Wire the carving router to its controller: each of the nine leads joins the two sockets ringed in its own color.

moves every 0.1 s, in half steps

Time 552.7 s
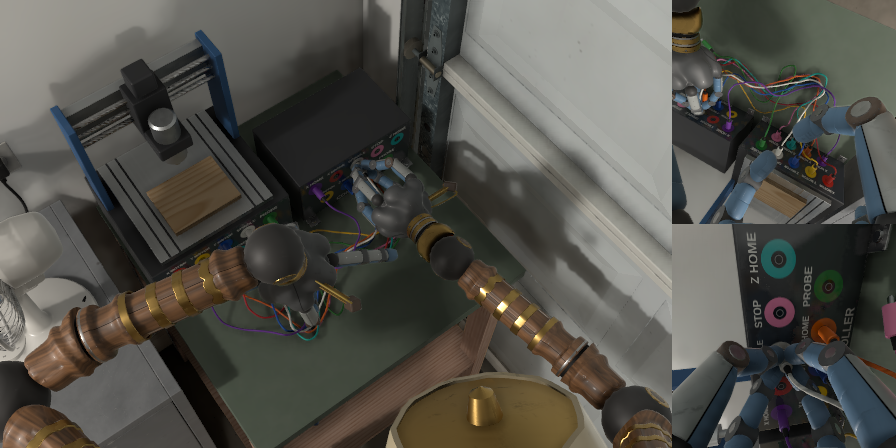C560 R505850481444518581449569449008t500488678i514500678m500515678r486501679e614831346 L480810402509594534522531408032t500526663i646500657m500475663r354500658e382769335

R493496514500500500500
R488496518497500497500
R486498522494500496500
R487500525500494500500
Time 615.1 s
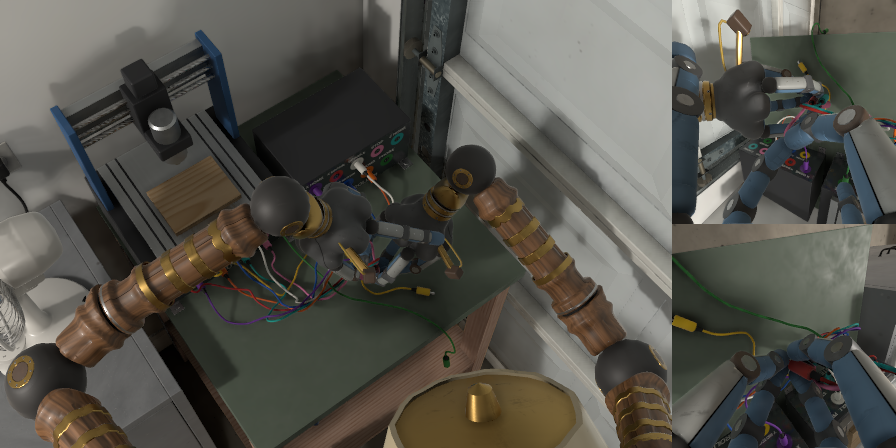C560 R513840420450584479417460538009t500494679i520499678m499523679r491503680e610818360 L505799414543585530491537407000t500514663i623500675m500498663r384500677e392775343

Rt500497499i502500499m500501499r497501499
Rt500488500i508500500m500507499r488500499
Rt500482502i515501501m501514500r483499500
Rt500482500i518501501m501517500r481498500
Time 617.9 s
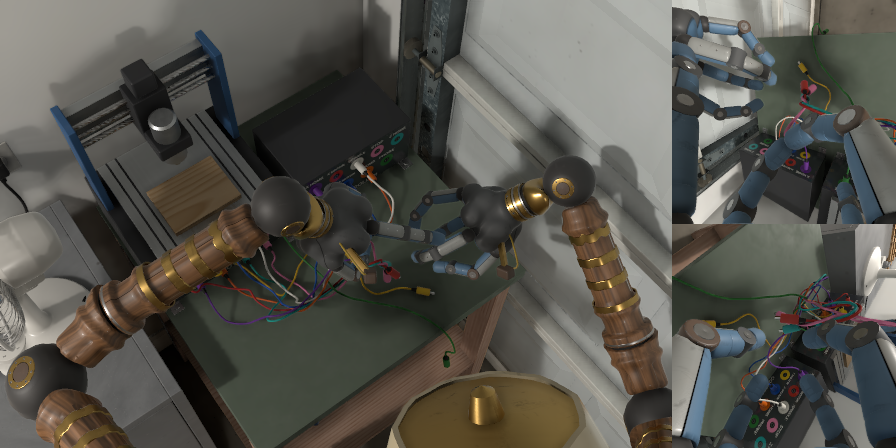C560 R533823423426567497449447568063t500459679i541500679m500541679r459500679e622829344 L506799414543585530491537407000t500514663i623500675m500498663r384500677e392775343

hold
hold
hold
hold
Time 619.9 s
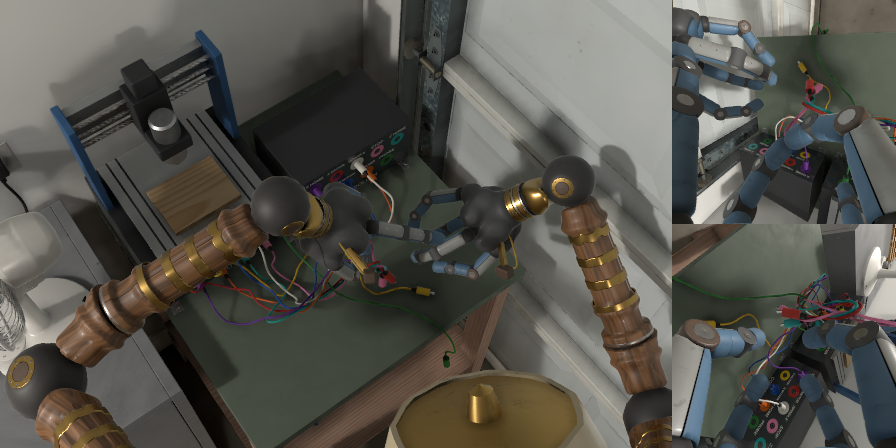C560 R533824424426567496449448568063t500459679i541500679m500541679r459500679e622830344 L506799414543586530491537407000t500514663i623500675m500498663r384500677e392775343

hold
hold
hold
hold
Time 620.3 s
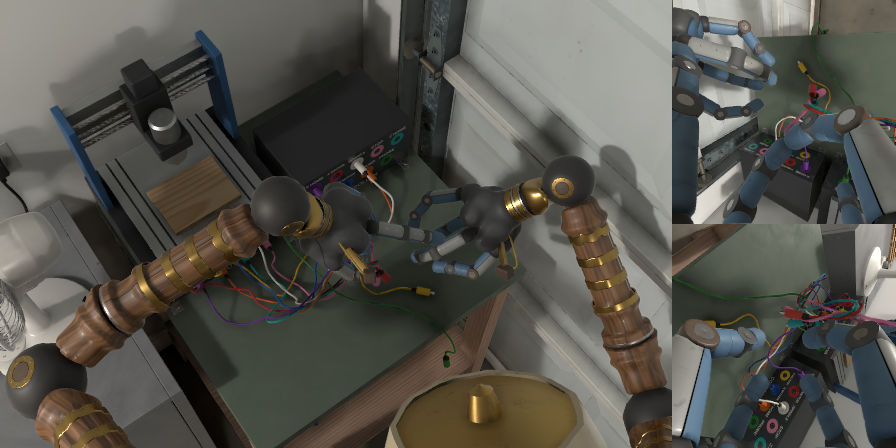C560 R533824424426567496449448568063t500459679i541500679m500541679r459500679e622830344 L506799414543586530491537407000t500514663i623500675m500498663r384500677e392775343

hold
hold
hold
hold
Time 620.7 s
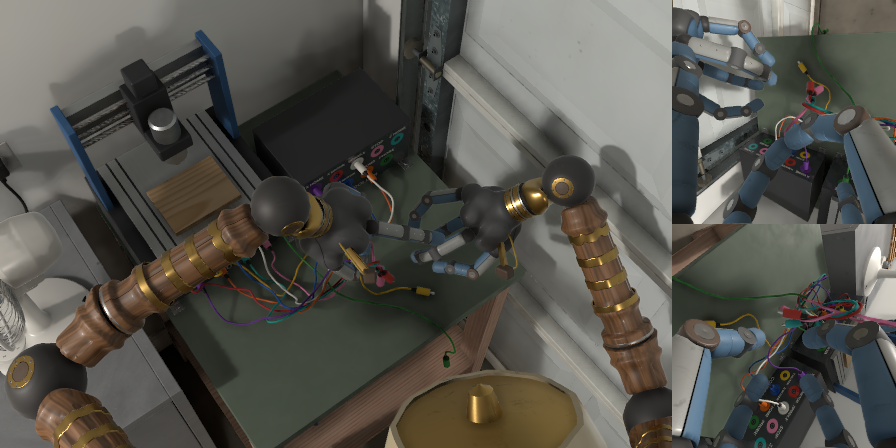C560 R533824424426567496449448568063t500459679i541500679m500541679r459500679e622830344 L506799414543586530491537407000t500514663i623500675m500498663r384500677e392775343

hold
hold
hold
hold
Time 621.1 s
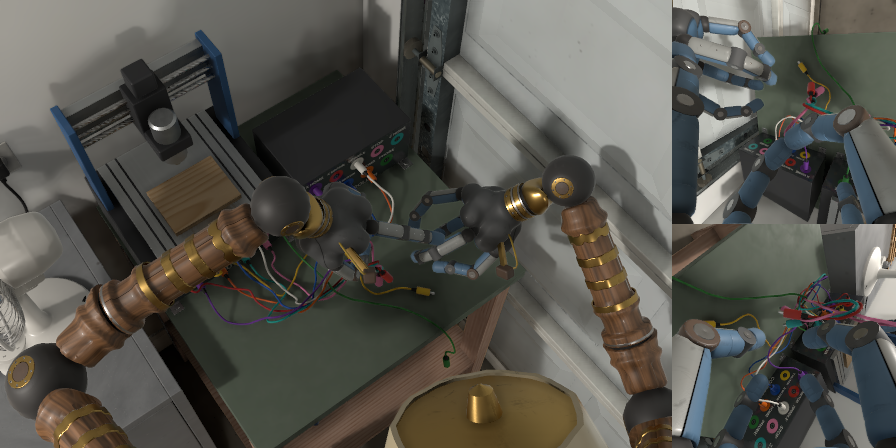C560 R533824424426567496449448568063t500459679i541500679m500541679r459500679e622830344 L506799414543586530491537407000t500514663i623500675m500498663r384500677e392775343

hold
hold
R491510480506516508500t500501500i499500500m500499500r503500499e511530456
R480520459514532516500t500504500i496500500m500495500r505500499e512564403
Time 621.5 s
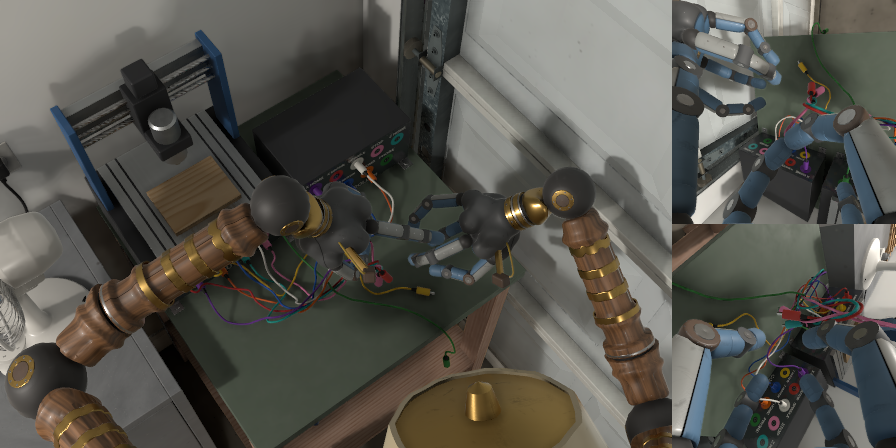C560 R532825422424565505457444570061t500459679i541500679m500540679r460500679e623832341 L505799415543586529491536407000t500514663i623500675m500498663r384500677e392775343

R477522449516538521500t500504500r505500500e498578376
R478520451516536521500t500504500i496500500e478574370
R477522458514532518500t500505498i493500497m500493497r507500497e457566377
R476520465511528515500t500501500i499500500m500499500r501500500e435556387
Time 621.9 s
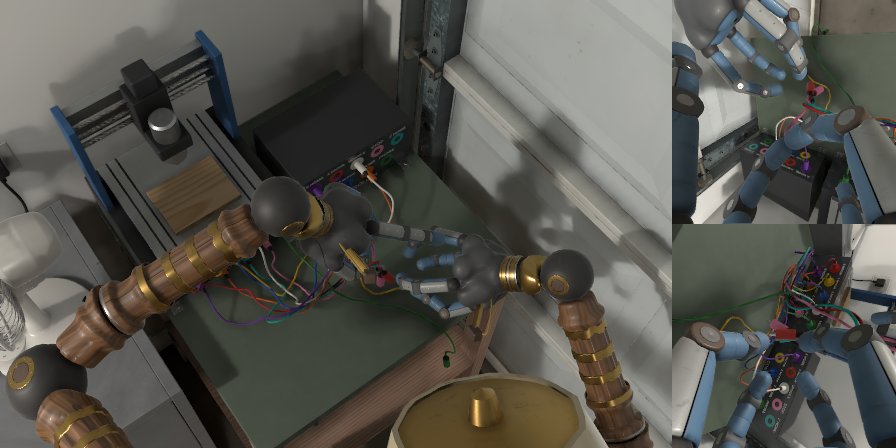C560 R526830413420551532485431571049t500465678i534500677m500534677r467500677e618849312 L506799414543585530491537407000t500514663i623500675m500498663r384500677e392775343

R474516476509522511500t500503499i495500498m500495498r505500498
R476514486508516508500t500507497i490500496m500489496r511500496
R478514494504510505500t500499501i502500501m500502501r497500501
R481514502i505500503
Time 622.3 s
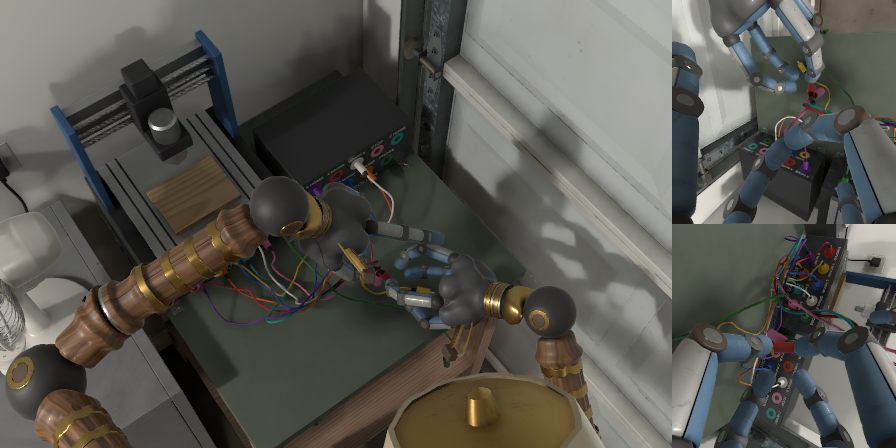C560 R521832411422545543496427568043t500467677i531500677m500530677r470500677e600856296 L505799414543585530491537407000t500514663i623500675m500498663r384500677e392775343

R481514506500502500500
R483512510
R482510508
R481508506
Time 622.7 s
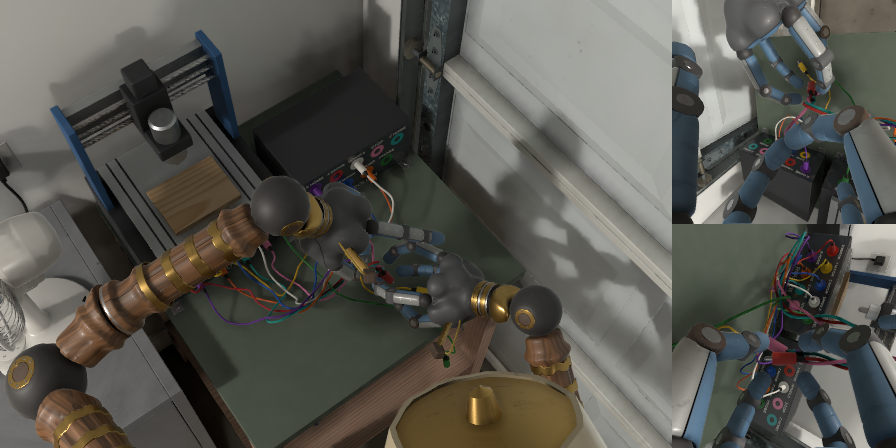C560 R517835414422545544497427569051t500465679i535500679m500535678r464500679e601856297 L505799414543586530491537407000t500514663i623500675m500498663r384500677e392775343

R486506504
hold
R504498498501500502500
hold
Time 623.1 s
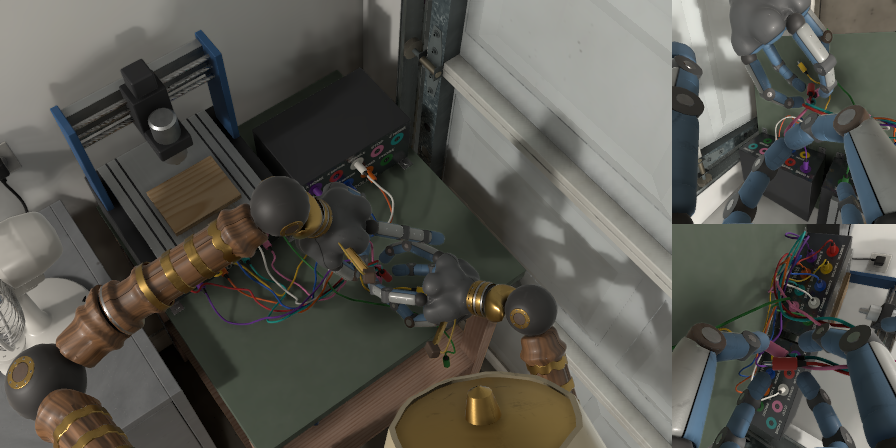C560 R515836414422544544497427569051t500465679i535500679m500535678r464500679e601856298 L505799414543585530491537407000t500514663i623500675m500498663r384500677e392775343

hold
hold
hold
hold
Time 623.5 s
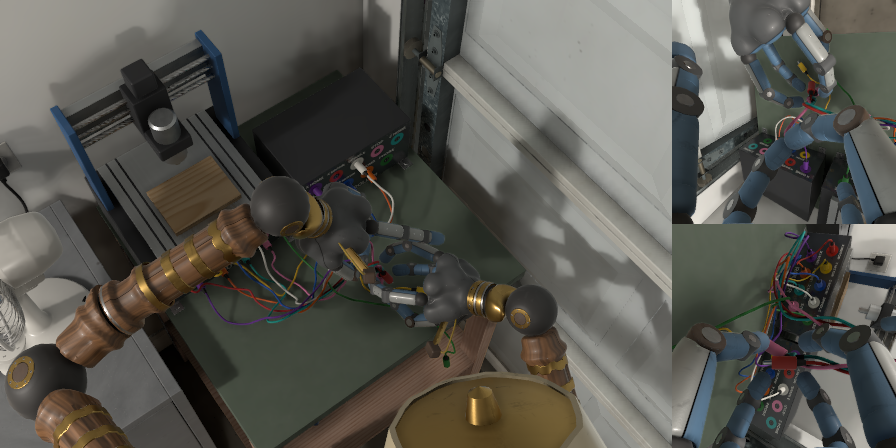C560 R515836414422544544497427569051t500465679i535500679m500535678r464500679e601856297 L505799414543585530491537407000t500514663i623500675m500498663r384500677e392775343

R500498500t500502500i498500500m500499500r502500500
R498498501t500505500i495500500m500496500r505500500
Rt500505500
Rt500505500i495500500m500496500r505500500
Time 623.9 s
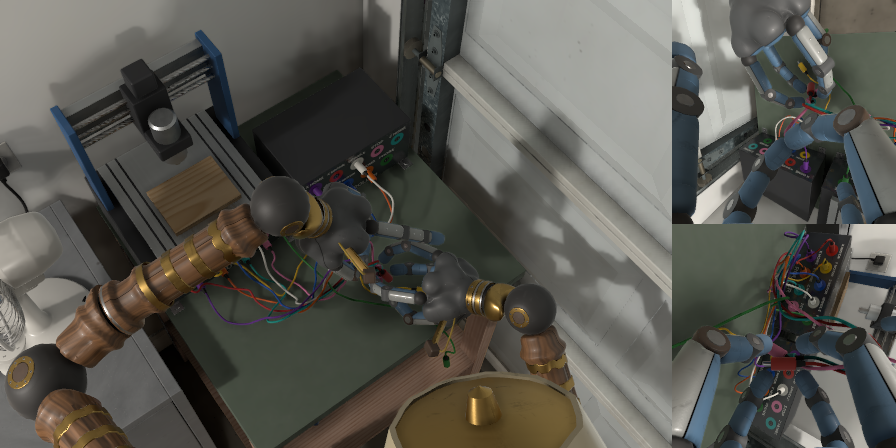C560 R515836415422544544497427569043t500469679i531500679m500532679r469500679e602855298 L505799414543585530491537407000t500514663i623500675m500498663r384500677e392775343

R501498497t500505500i495500500m500496500r505500500
Rt500505500i495500500m500496500r505500500
Rt500505500i495500500m500496500r505500500
Rt500505500i495500500m500496500r505500500
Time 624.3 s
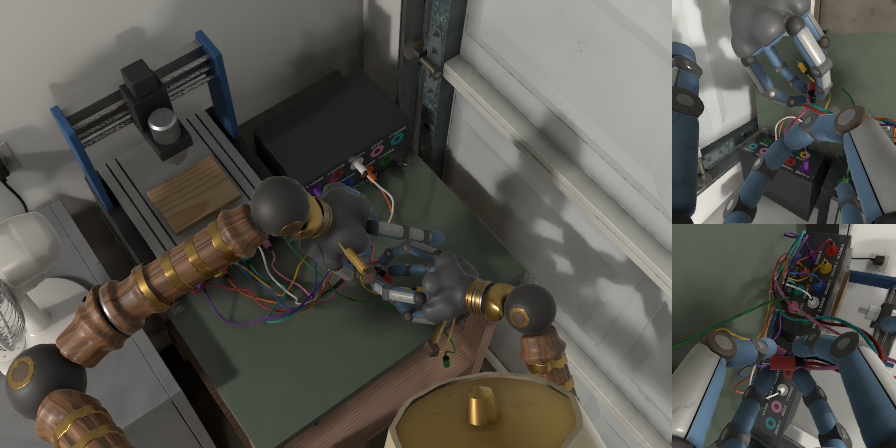C560 R515836415422544544497427568032t500476679i525500679m500527679r474500679e602855298 L505799414543585530491537407000t500514663i623500675m500498663r384500677e392775343

Rt500505500i495500500m500496500r505500500
Rt500505500i494500500m500495500r505500500
Rt500505500i494500500m500495500r505500500
Rt500500499i494500499m500495500r501499499
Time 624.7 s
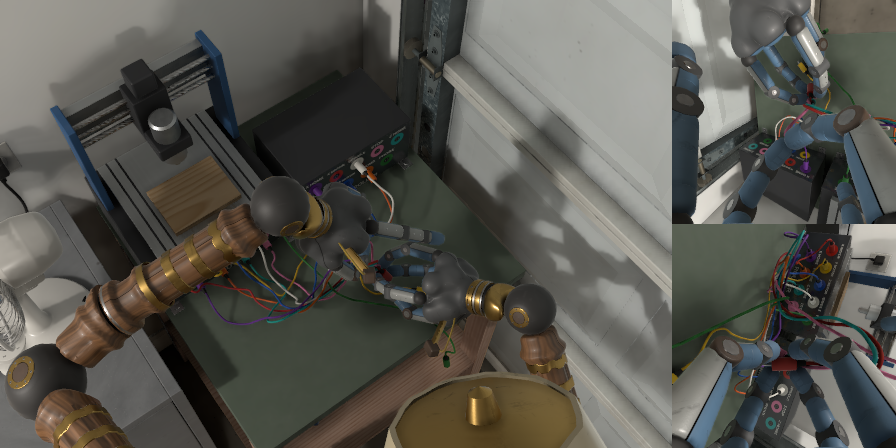C560 R515836415422544544497427568023t500480680i521500680m500523679r478501680e602855298 L505799414543585530491537407000t500514663i623500675m500498663r384500677e392775343

Rt500499499i499500499m500495500
Rt500506497i492500496m500494497r509499496
Rt500512495i484501491m501487492r517500492
Rt500517492i477501487m501480488r523500488
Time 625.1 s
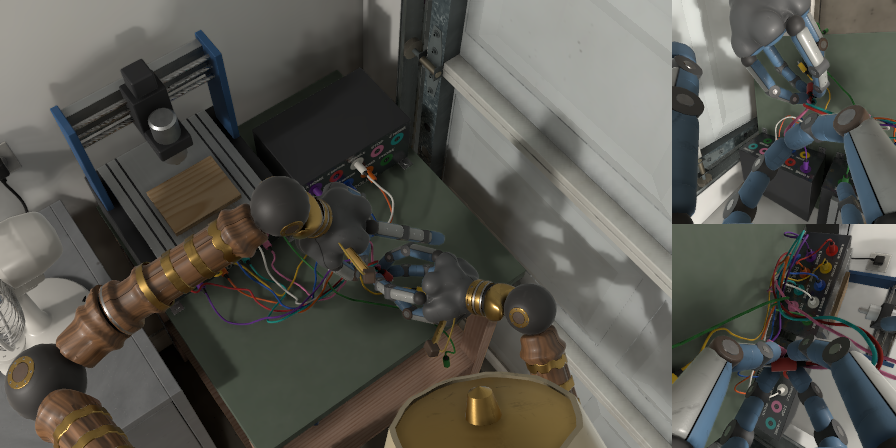C560 R515836415422544544497427568019t500482678i519499679m499520678r479501679e602855298 L505799414543585530491537407000t500514663i623500675m500498663r384500677e392775343

Rr523499488
Rm501481489
R505502498
R514508498497502499500
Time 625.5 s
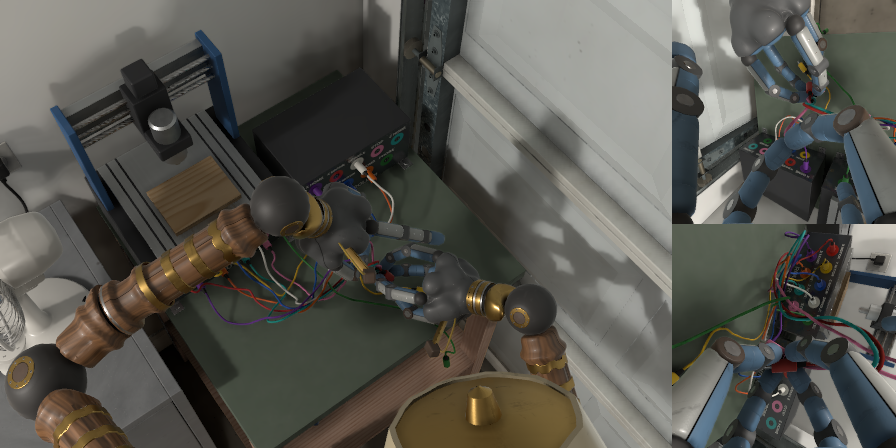C560 R516837415422545544497427569017t500483678i517498678m499520678r481503679e601856298 L505799414543585530491537407000t500514663i623500675m500498663r384500677e392775343

R523512498494504496500
R525514498494504496500
R525516498497504497500
R525516498497504497500
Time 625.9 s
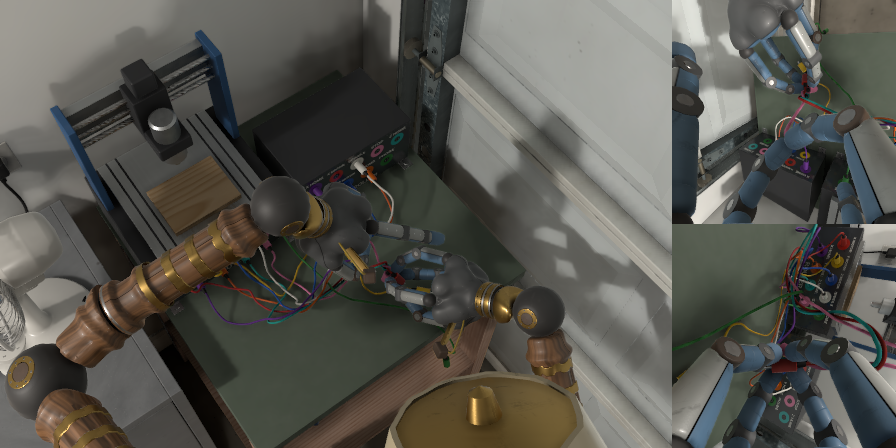C560 R521840415424548544498430571017t500483678i517498678m499520678r481503678e599856295 L505799414543585530491537407000t500514663i623500675m500498663r384500677e392775343

R525516498494504496500
R523516498494504496500
R524516500494504496500
R525518502494504496500
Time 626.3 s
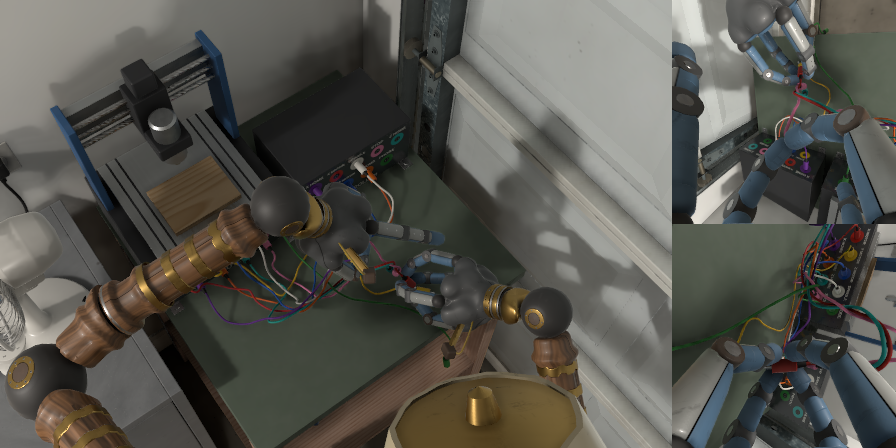C560 R526844415427552544498433575017t500484678i517498678m499520678r481503678e597857294 L505799414543585530491537407000t500514663i623500675m500498663r384500677e392775343

R525520502494504496500
R525520502496504495500
R526520504496504495500
R524520505494504496500
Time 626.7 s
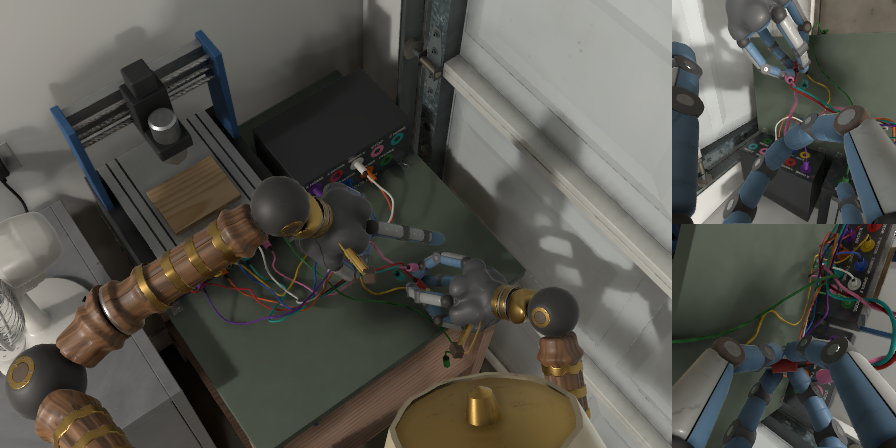C560 R531849416430556544498436577016t500484678i517498678m499519678r481503678e597857293 L505799414543585530491537407000t500514663i623500675m500498663r384500677e392775343

R524522505494504496500
R526522504494504496500
R526520504494504496500
R524520505494504496500
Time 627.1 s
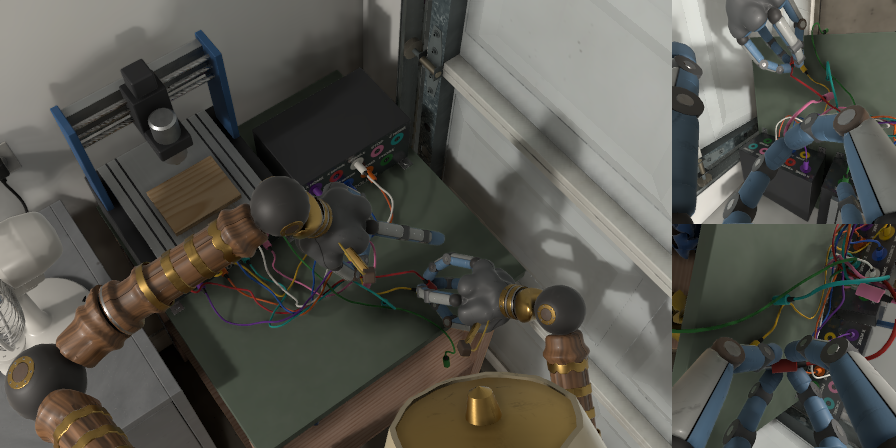C560 R537854417433560544499440580016t500484678i517498678m499519678r481503678e598857293 L505799414543585530491537407000t500514663i623500675m500498663r384500677e392775343

R521518504497504497500
Rr520495489
hold
hold
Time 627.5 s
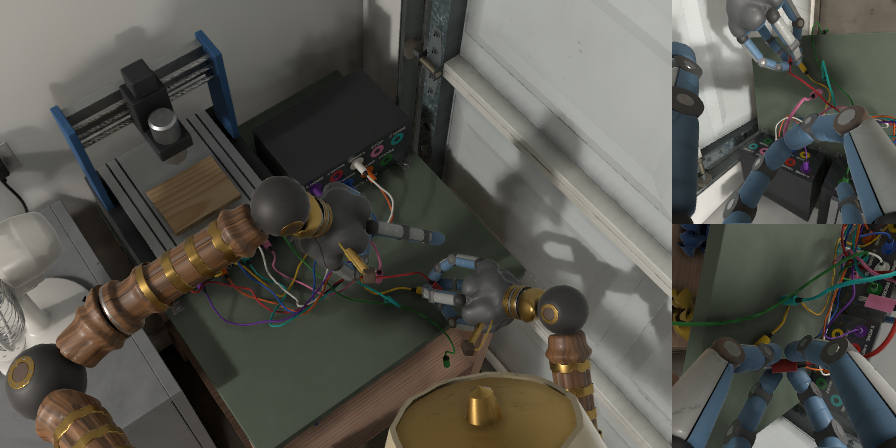C560 R539856418434561544500441581016t500484678i517498678m499519678r481503678e598857293 L505799414543585530491537407000t500514663i623500675m500498663r384500677e392775343

hold
hold
hold
R513506514497504497500
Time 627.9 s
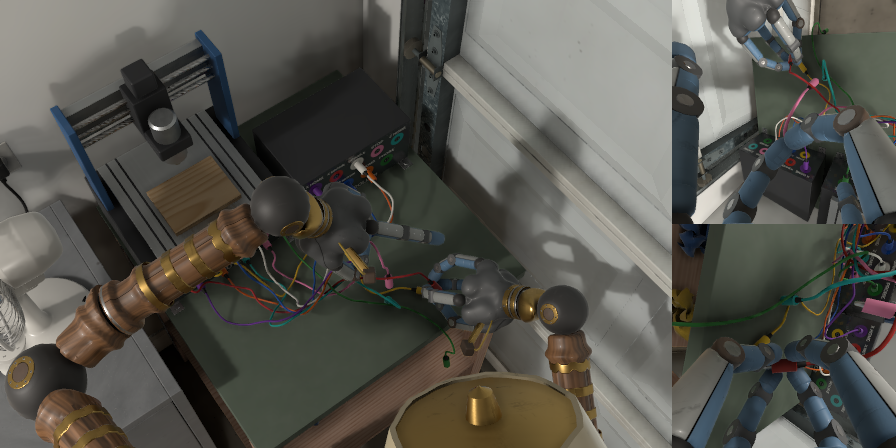C560 R539856418434561544500441581016t500484678i517498678m499519678r481503678e598857293 L505799414543585530491537407000t500514663i623500675m500498663r384500677e392775343

R522514530492508492500
R527516536492508491500i480504488e568480551
R527514536492508492500
R525514537492510492500
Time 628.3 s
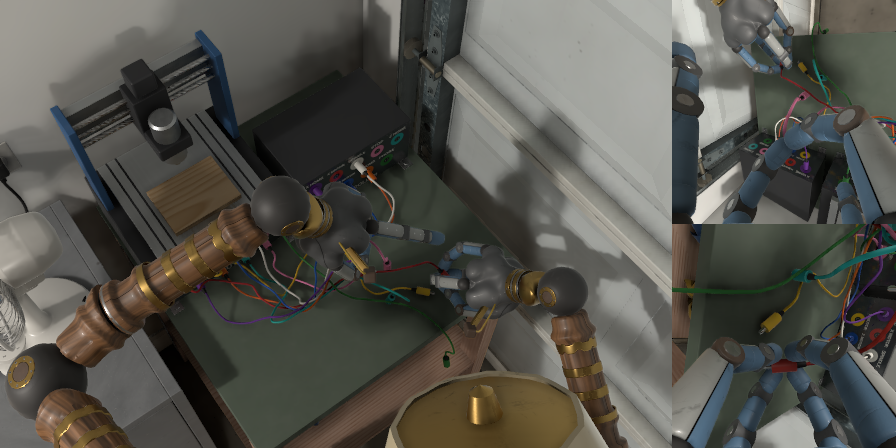C560 R545860427441568544501447585016t500484678i517498678m499519678r481503678e610853302 L506799414543586530491537407000t500514663i623500675m500498663r384500677e392775343

R520512535492510492500
R515510535495508493500
R511510535495508493500
R506508534495506493500
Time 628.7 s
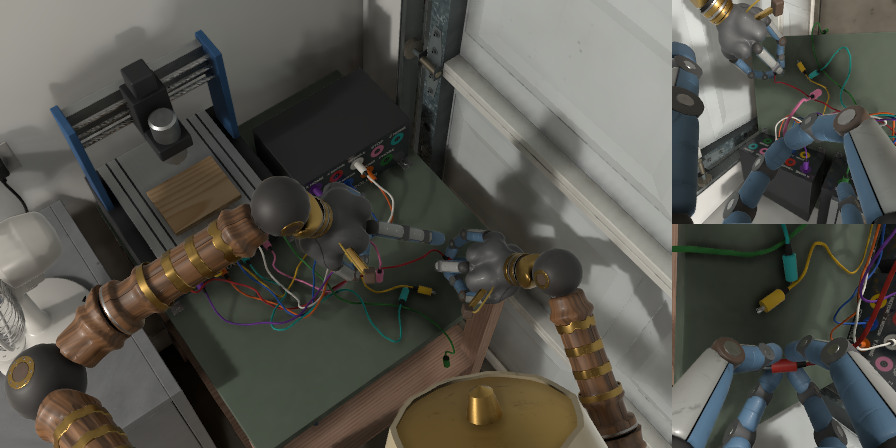C560 R547863435447573543504451587016t500484678i517498678m499519678r481503678e616849311 L505799414543586530491537407000t500514663i623500675m500498663r384500677e392775343

R502506534496506495500r520494488
R499506533496506495500
R497506532496504495500
R497504532497504497500e516476546
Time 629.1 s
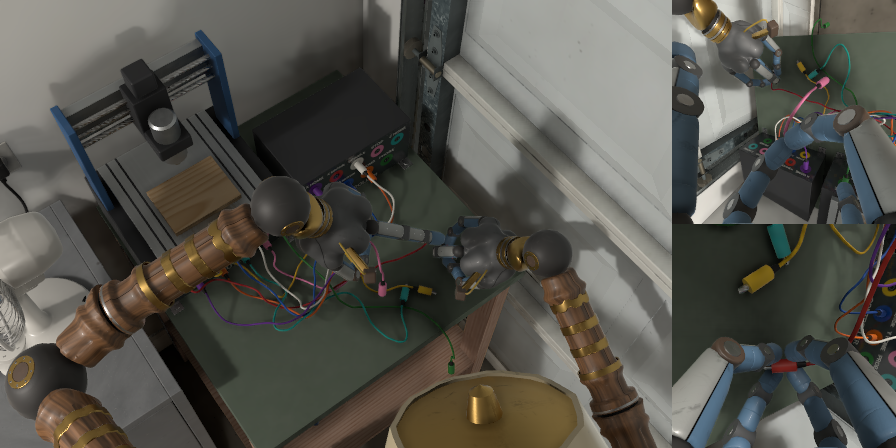C560 R547865443451577542505455589016t500484678i517498678m499519678r481503678e620845321 L505799414543586530491537407000t500514663i623500675m500498663r384500677e392775343

R497504532497506497500
R497506534498506495500
R497504532498504496500t500510495i485503492m501487493r515496492
R496502517499502498500t500503499i495501498m500495498r505498498
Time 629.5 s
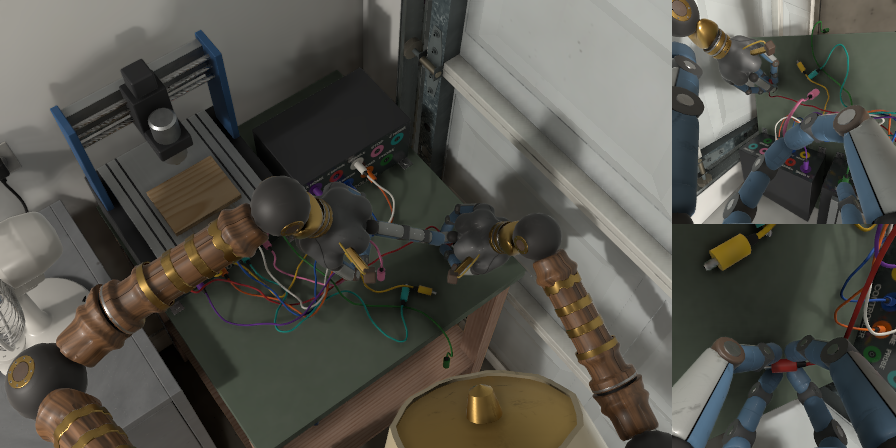C560 R547866450455579542507457590017t500483678i517498678m499519678r481503678e621840329 L505799414543586530491537407000t500514663i623500675m500498663r384500677e392775343

Rt500499500i501500500m500501500r499500500
R501498497
Rt500499499i501501499m500502499r499500499
Rt500498499i502501499m500502499r498499499
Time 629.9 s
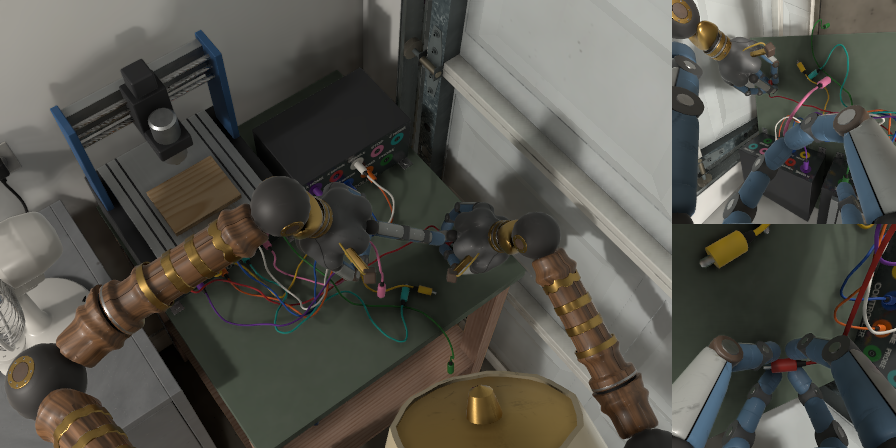C560 R547866450455579542507456590021t500481678i519497678m499521677r479504678e621840330 L506799414543585530491537407000t500514663i623500675m500498663r384500677e392775343

Rt500494500i507501500m500506501r495498500
Rt500487500i514503500m501512501r487497500
Rt500484500i520503500m501516501r484497500
Rt500485501i517502501m501516501r485498501
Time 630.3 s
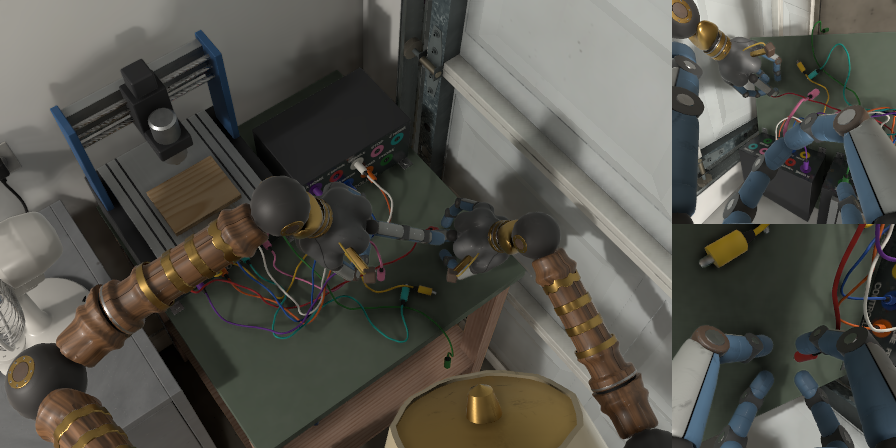C560 R547866450455579542507456590047t500468677i535500678m499535678r466501678e621840330 L505799414543586530491537407000t500514663i623500675m500498663r384500677e392775343

Rt500488501i510501501m501509501r491499501
Rt500489502i503500501r495499501
Rt500490502r496499501
Rt500490503r496499501
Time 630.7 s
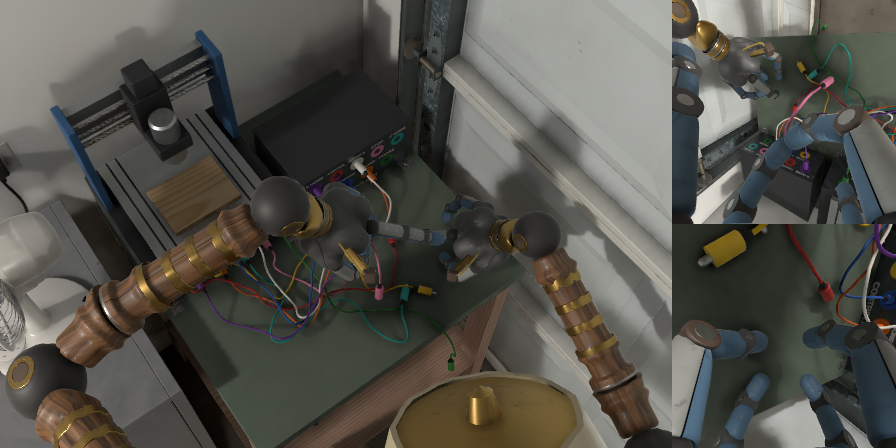C560 R547866451455579542507456590059t500462677i541500679m500541679r461500678e621839330 L505799414543585530491537407000t500514663i623500675m500498663r384500677e392775343

Rr496499501
R500502496t500490503r496499501
Rr496499501
R499500498t500490503r496499501
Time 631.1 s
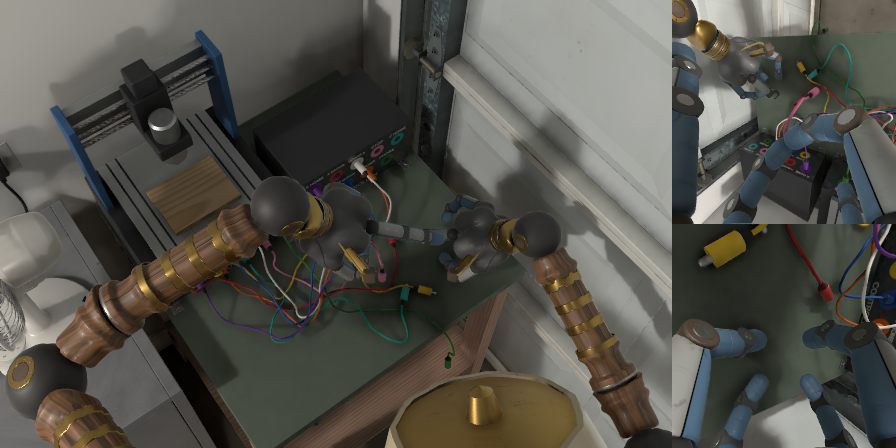C560 R547865450455579542507456590061t500460678i541500679m500541679r459500679e621839330 L505799414543585530491537407000t500514663i623500675m500498663r384500677e392775343

R500494496
R500474489
R502452484t500500501i496500499m500496499r504500499
R502438479t500510497i491500496m500491497r511501496e515486513
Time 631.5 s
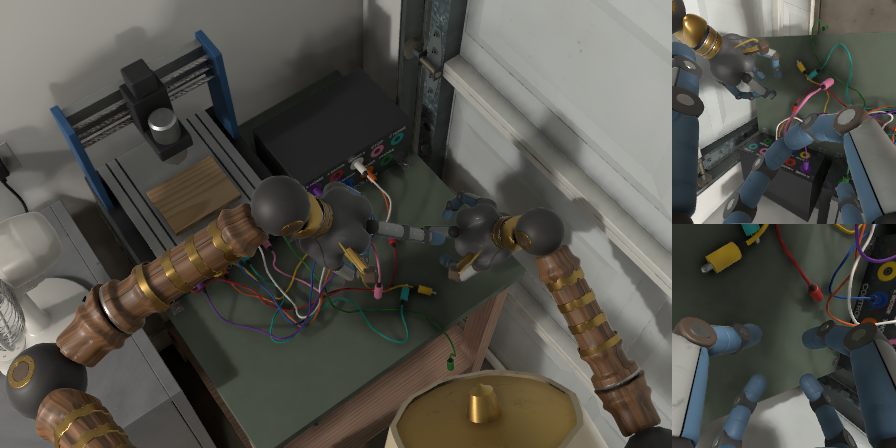C560 R547858448455579542507456590064t500455680i539500679m500539678r459499679e622839331 L506799414543586530491537407000t500514663i623500675m500498663r384500677e392775343

R501436478500496500500t500515495i485500494m500485494r517501494
R498440475501490502500t500502499i502500500m500502500r500501500
R492442471500484504500t500497502i509500503m500509503r493500503
R483444466501474506500
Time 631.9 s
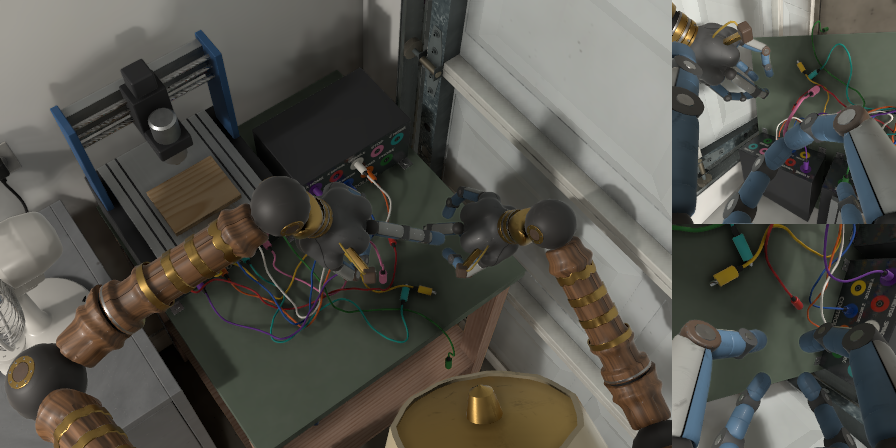C560 R545845442450578538500456590058t500460678i538500678m500538678r462500678e625836333 L506799414543586530491537407000t500514663i623500675m500498663r384500677e392775343

R474446461501464508500t500498501i505500502
R468448457502456510500
R465448456503450512500r499500500e520470531
R465448454503448512500
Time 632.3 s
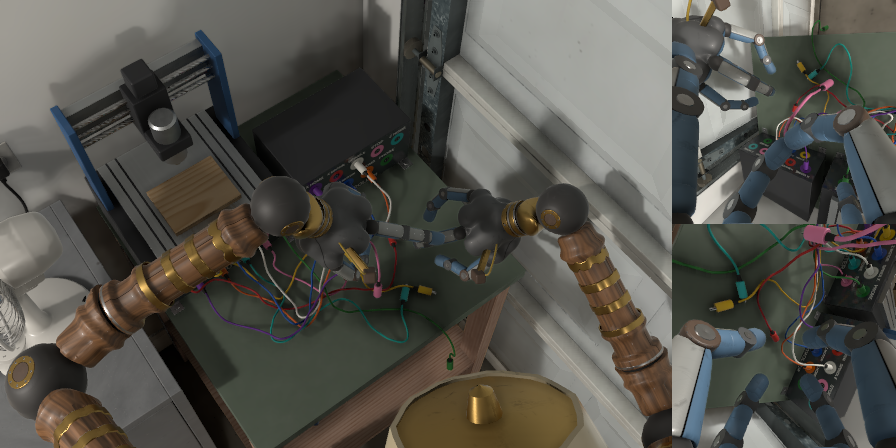C560 R538834433435573521473453584062t500459679i541500679m500541679r460500679e629832337 L506799414543585530491537407000t500514663i623500675m500498663r384500677e392775343

R464448453503448512500
R461448452503448512500
R463452455503452512500
R477470473501470508500
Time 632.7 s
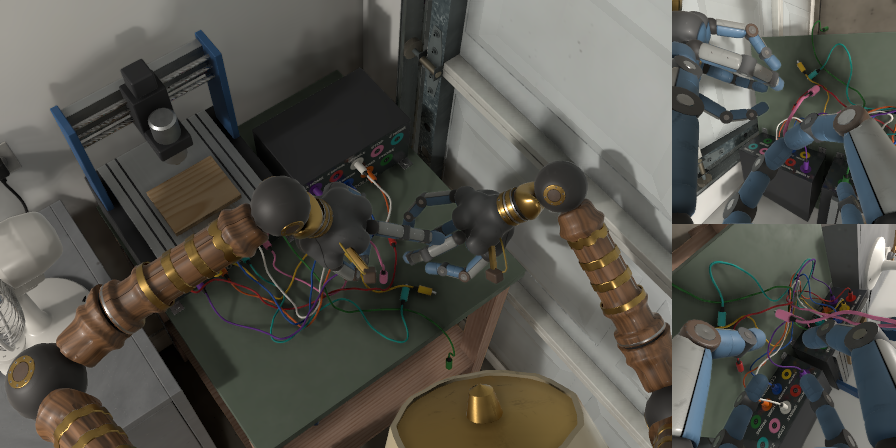C560 R530824423426568498450448569062t500459679i541500679m500541679r459500679e630826345 L506799414543586530491537407000t500514663i623500675m500498663r384500677e392775343

hold
hold
R501498497
hold
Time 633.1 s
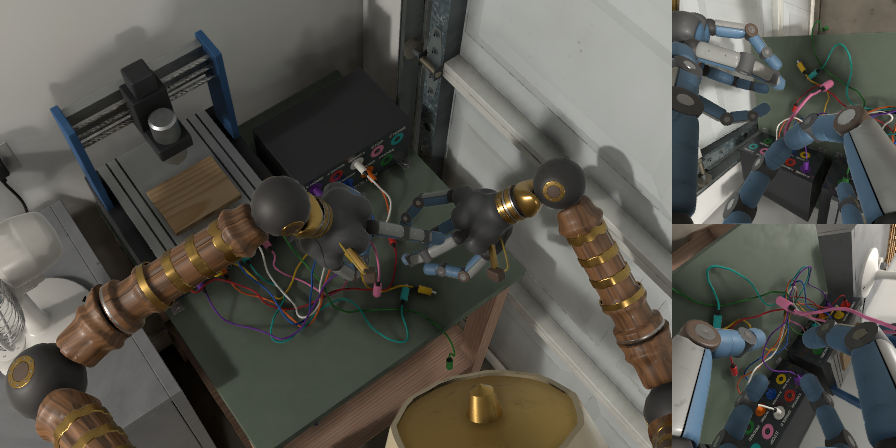C560 R529823422426567496449448568062t500459679i541500679m500541679r459500679e629825346 L506799414543586530491537407000t500514663i623500675m500498663r384500677e392775343

hold
hold
hold
hold
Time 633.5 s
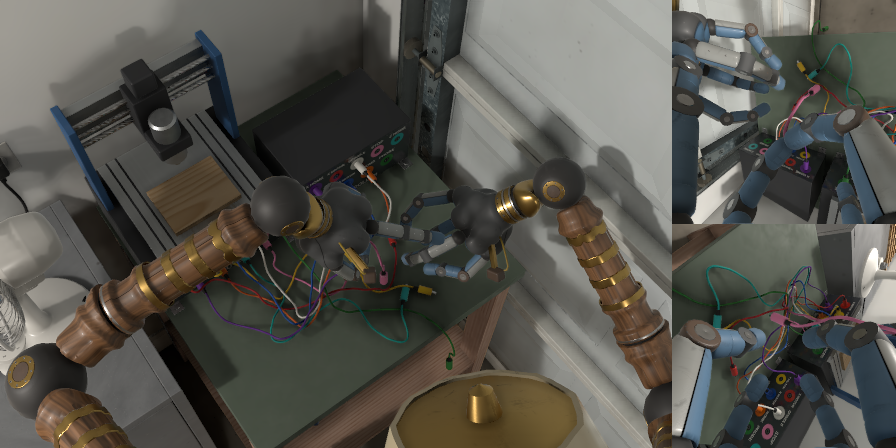C560 R529823422426567496449448568062t500459679i541500679m500541679r459500679e629825346 L506799414543586530491537407000t500514663i623500675m500498663r384500677e392775343

hold
hold
hold
hold
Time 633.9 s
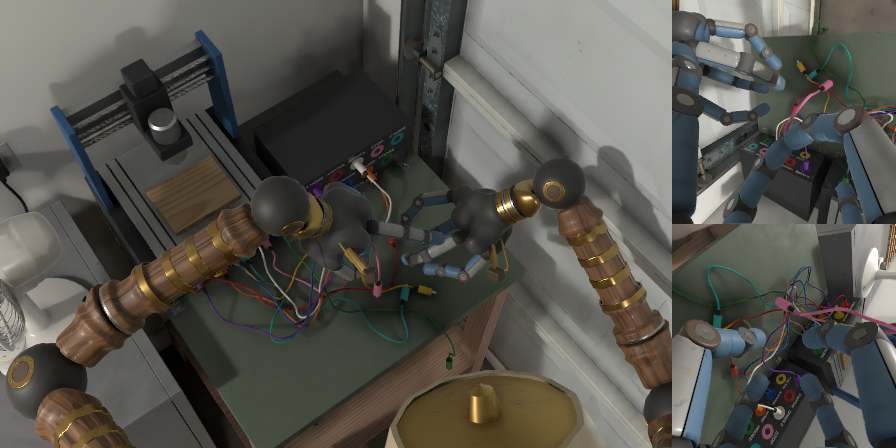C560 R529823422426567496449448568062t500459679i541500679m500541679r459500679e629825346 L506799414543586530491537407000t500514663i623500675m500498663r384500677e392775343

hold
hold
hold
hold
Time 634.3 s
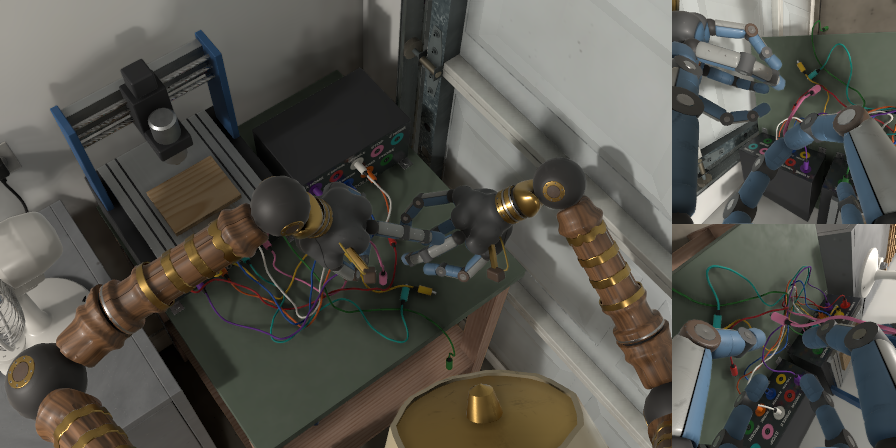C560 R529823422426567496449448568062t500459679i541500679m500541679r459500679e629825346 L506799414543586530491537407000t500514663i623500675m500498663r384500677e392775343

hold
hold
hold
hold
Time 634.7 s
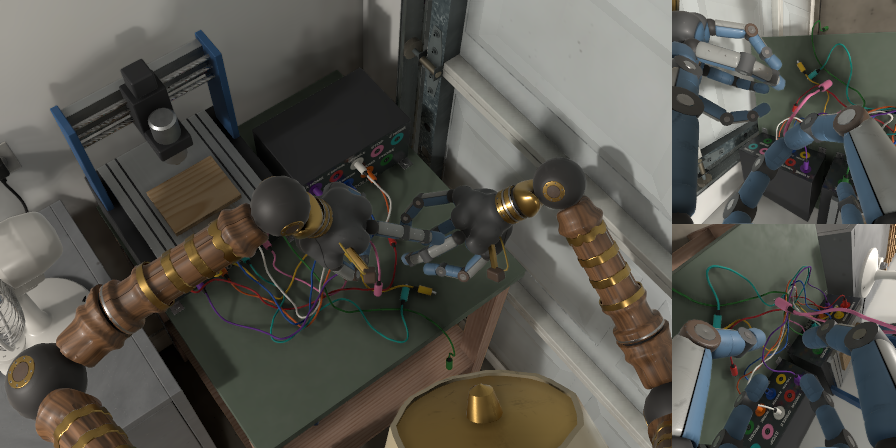C560 R529823422426567496449448568062t500459679i541500679m500541679r459500679e629825346 L506799414543586530491537407000t500514663i623500675m500498663r384500677e392775343

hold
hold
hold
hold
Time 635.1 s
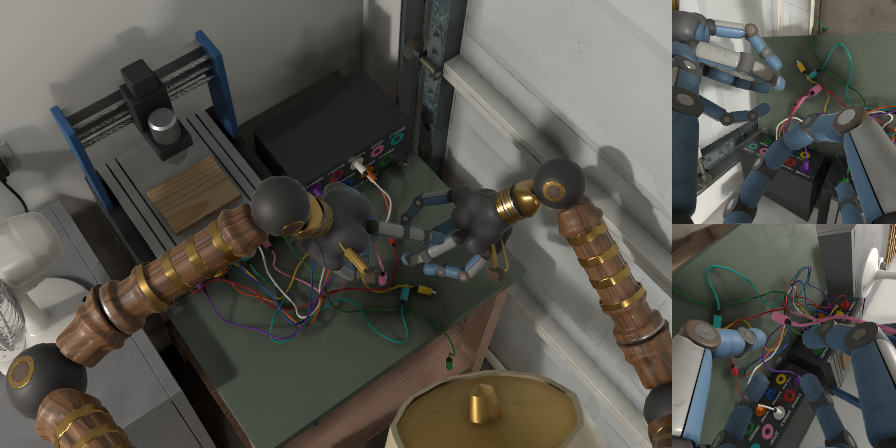C560 R529823422426567496449448568062t500459679i541500679m500541679r459500679e629825346 L506799414543586530491537407000t500514663i623500675m500498663r384500677e392775343

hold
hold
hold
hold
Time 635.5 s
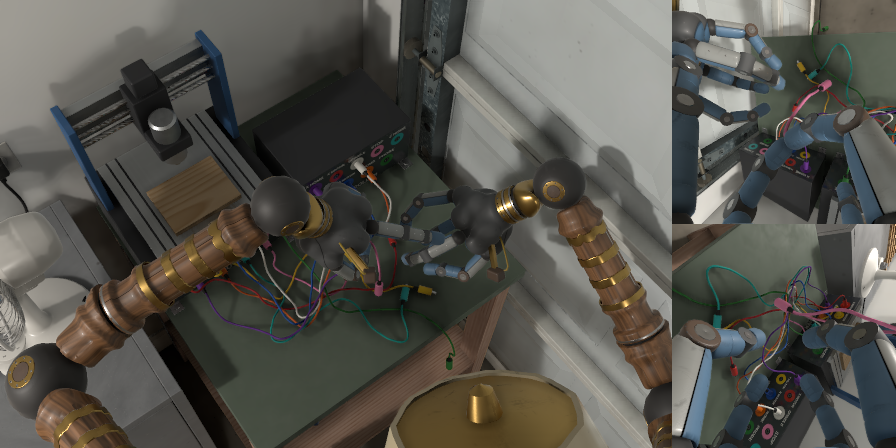C560 R529823422426567496449448568062t500459679i541500679m500541679r459500679e629825346 L506799414543586530491537407000t500514663i623500675m500498663r384500677e392775343

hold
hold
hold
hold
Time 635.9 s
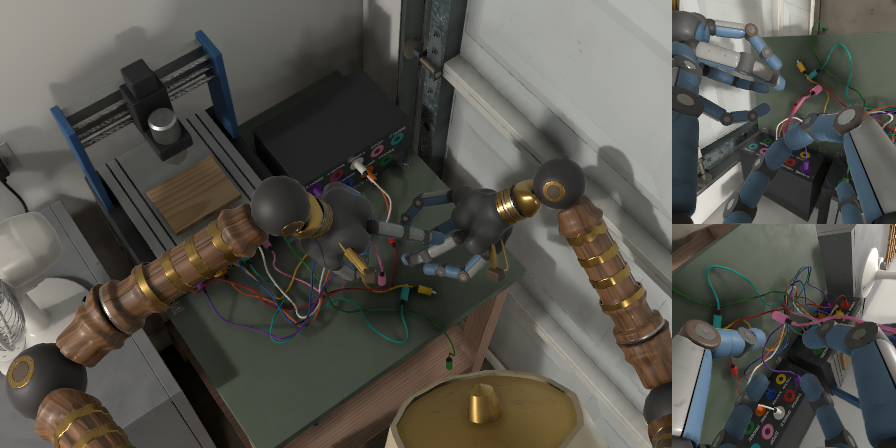C560 R529823422426567496449448568062t500459679i541500679m500541679r459500679e629825346 L506799414543586530491537407000t500514663i623500675m500498663r384500677e392775343

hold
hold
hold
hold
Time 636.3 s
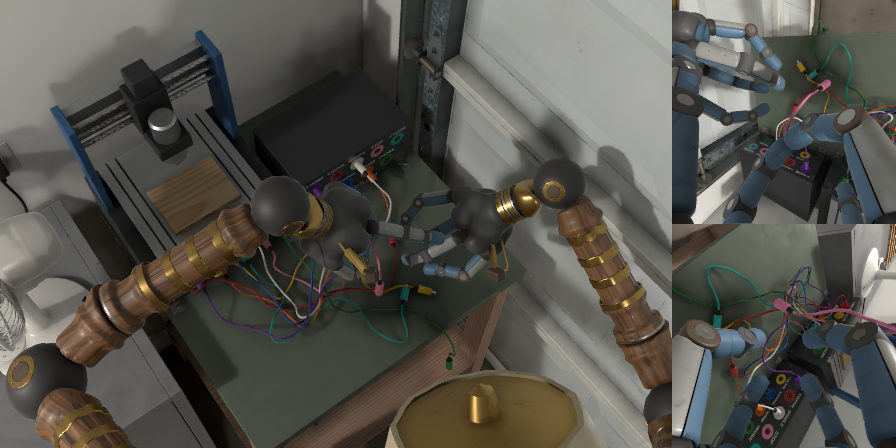C560 R529823422426567496449448568062t500459679i541500679m500541679r459500679e629825346 L506799414543586530491537407000t500514663i623500675m500498663r384500677e392775343

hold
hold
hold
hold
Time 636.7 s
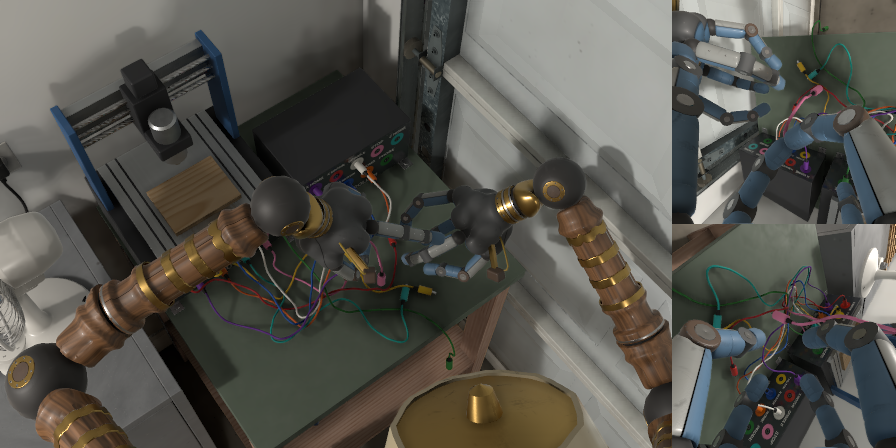C560 R529823422426567496449448568062t500459679i541500679m500541679r459500679e629825346 L506799414543586530491537407000t500514663i623500675m500498663r384500677e392775343

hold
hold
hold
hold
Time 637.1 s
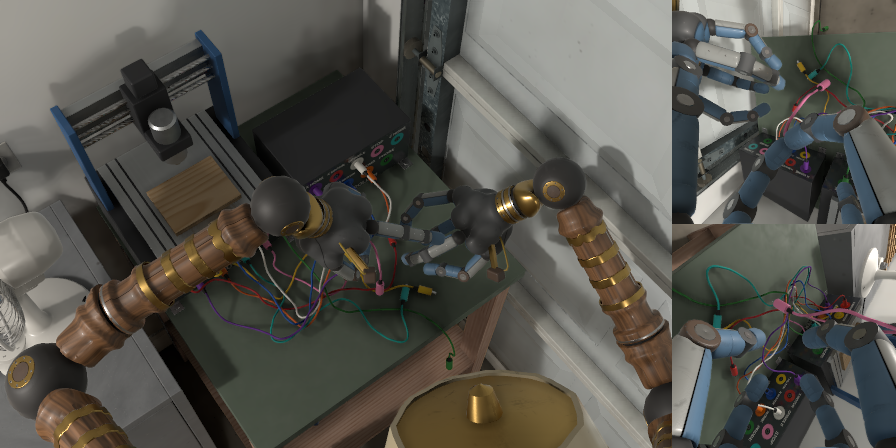C560 R529823422426567496449448568062t500459679i541500679m500541679r459500679e629825346 L506799414543586530491537407000t500514663i623500675m500498663r384500677e392775343

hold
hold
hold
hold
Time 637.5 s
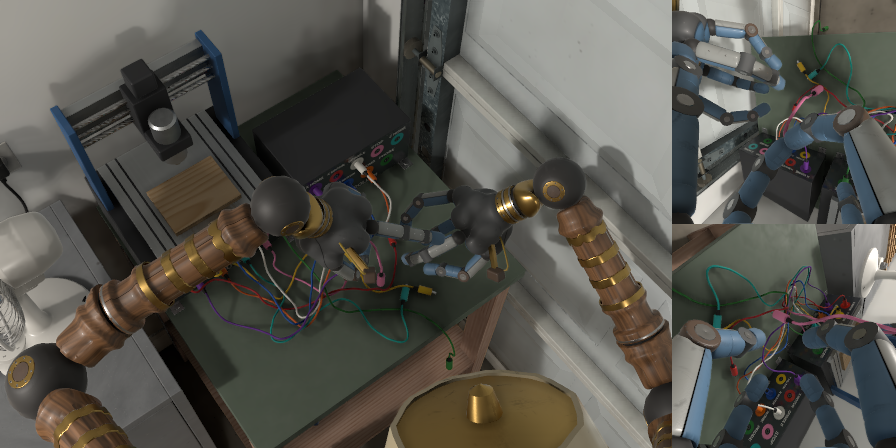C560 R529823422426567496449448568062t500459679i541500679m500541679r459500679e629825346 L506799414543586530491537407000t500514663i623500675m500498663r384500677e392775343

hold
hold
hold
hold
